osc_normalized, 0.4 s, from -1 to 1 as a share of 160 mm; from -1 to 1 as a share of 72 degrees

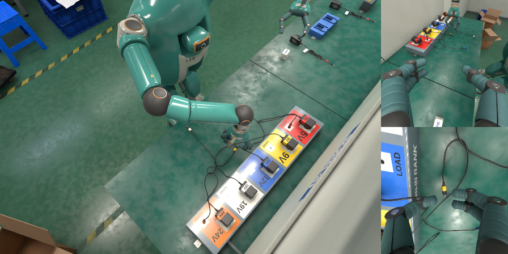R 533 -174 865, 1 1 -100, -98 -21 -1, 25, tips 0 -21 129, 12 20 131, -12 20 131. L 401 360 1044, 30 -81 -50, -94 -35 0, 68, tips 0 43 145, 12 -42 146, -12 -42 146. Base. Camera 745 -630 1841, -37 34 -86, 72 69 -3

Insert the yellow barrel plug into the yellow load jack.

[0.017, -0.001, -0.014, 0.000, 0.000, 0.000, 0.60, 0.000, 0.000, 0.000, 0.000, 0.000, 0.000, 0.000, 0.000, 0.000, 0.000, 0.000, 0.000, 0.000, 0.000, 0.000, -0.08, 0.000, 0.000, 0.000, 0.000, 0.000, 0.000, 0.000, 0.000, 0.000, 0.000, 0.000, 0.000]
